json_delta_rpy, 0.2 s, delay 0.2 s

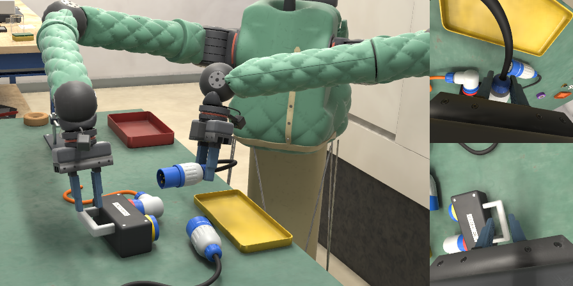R 990 -211 100, 16 21 -97, 74 -68 -2, 30. L 802 -25 124, 37 -1 -93, 64 73 25, 32. Camera 2065 371 651, -91 -27 -32, -30 95 4

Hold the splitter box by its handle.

{"right": {"position": {"x": 0.1, "y": 0.4, "z": 0.0}}, "left": {"position": {"x": 0.5, "y": 0.5, "z": -0.9}, "rotation": {"roll": 0.4, "pitch": -0.2, "yaw": -0.2}, "grip": 0.20}}
